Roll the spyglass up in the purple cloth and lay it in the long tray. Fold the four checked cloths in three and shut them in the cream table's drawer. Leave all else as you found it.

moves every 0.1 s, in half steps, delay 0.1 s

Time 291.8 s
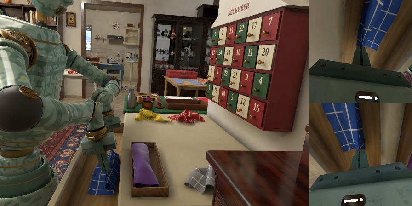C512 R462602428523597503597477510003e428529359 L459603485523597502403523489003e438542555

R470520496501500496500 L470520498502500496500
R472524496499500496500 L472522496502500496500
R472526496499500496500 L472524494501500496500
R474526497501500494500 L476526497501500494500
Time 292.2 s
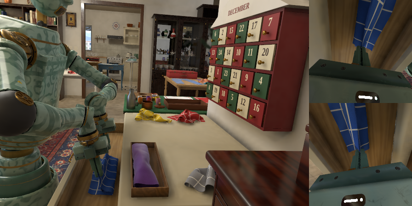C512 R458605427525597502596474511003e425531358 L454607485526597503404526489003e437544554

R476528497 L476526499
R478528497501500496500 L476526497501500496500
R478530499501500496500 L478528497501500496500
R478528499501498496500 L480528497501500496500
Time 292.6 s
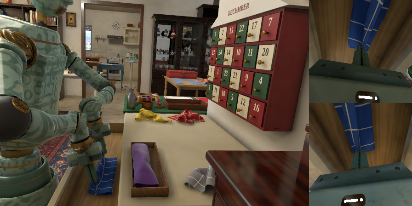C512 R453612427529596503595471510003e422535358 L450613484529596503405529490003e433550553

R482528498501498496500 L482526498
R488522498 L486522500500500498500
R490514499 L492514501
R492508499
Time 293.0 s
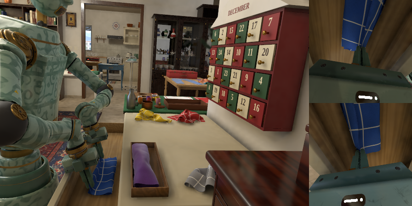C512 R451616427530595503595469511003e420537358 L447617484531595503405531490003e431552553

L496502499
hold
L496500499
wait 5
R498502500500500498511 L496500499500500498511
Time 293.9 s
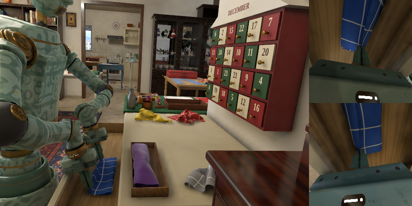C512 R450616426530595503595469511003e420537358 L447618484531595503405531490003e431552553

hold
L496502499500500500500
hold
hold
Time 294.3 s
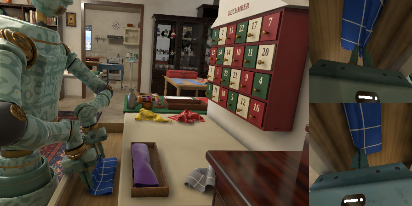C512 R450616426531595504594469511003e420537358 L447618484531595503406531490014e431553553

hold
hold
hold
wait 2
R494502499500500502500 L494500501
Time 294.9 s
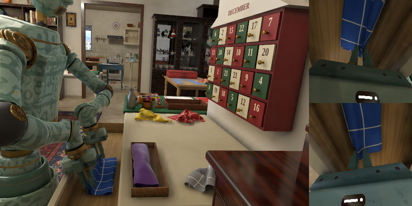C512 R450616426531595504594469511014e420537358 L447618484531595503406531490014e431553553

R490502499 L488500500500500502500
R484502498497500506500 L482498498499500506500
R480498497497500508500 L478496497499500508500
R478488499498500512500 L476488497500500512500
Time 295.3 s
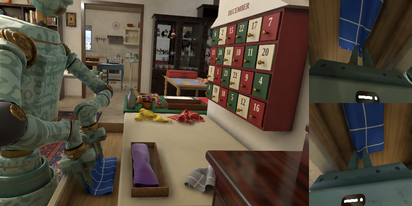C512 R448616426527596503596473511014e420537358 L445617484528596502405528489014e431553553

R478478497498500514500 L476478499500500514500
R486466498498500514500 L486462498498500514500
R496454499498500512500 L496452499498500512500
R506444501498500512500 L504442502498500512500
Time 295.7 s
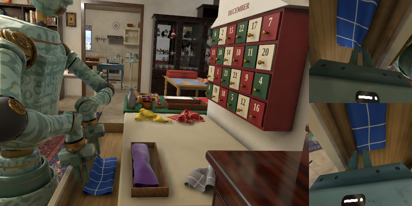C512 R446609426518598502598482511014e421533356 L442610484519598502402519489014e434549554

R510438501497500510500 L508436503501500510500
R513434508497500508500 L513432508501500508500
R516434514499500508500 L515432512499500508500
R519434523499500506500 L518434520499500506500
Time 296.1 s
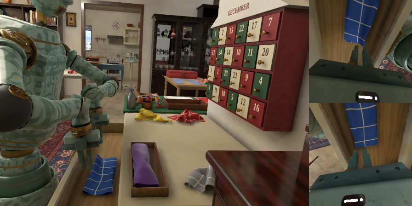C512 R449595427512599501599488511014e426527356 L445596485512599501401512489014e440539556

R521436527499500504500 L519436523501500504500
R516452520498500504500 L516450520501500504500
R510470513 L510468513
R503486506 L503486506
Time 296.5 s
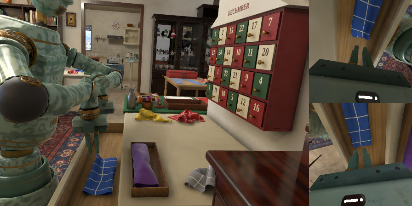C512 R452585431509600501599491511014e431524359 L449586489509600501401509489014e443531559

R499496504500500500500
hold
hold
L497494508500500500520
L497486520
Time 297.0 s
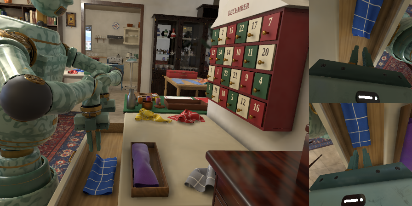C512 R453584432509600501599491511014e433523360 L449585490509600501401509489014e443529561

L501476538
L503468553
L504464561500500502500e476486563
L506464565e472488563
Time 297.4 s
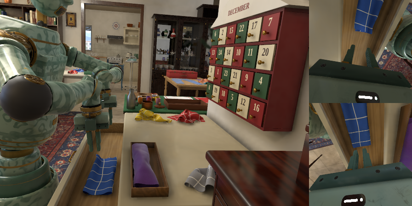C512 R453584432509600501599491511014e433523360 L450579499509600501401509489034e440524571

L509468568
L512470566
L514474566
L514478566502500502500
